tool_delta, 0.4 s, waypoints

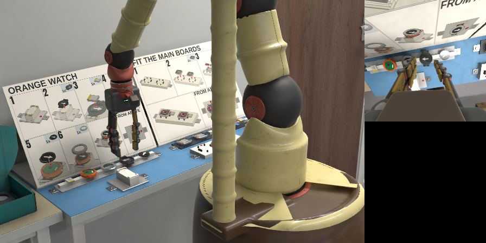R -183 655 1517, 0 100 0, 85 0 53, 52. Camera 721, -1 36 93, 100 2 0

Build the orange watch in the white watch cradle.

R504503532500500502500
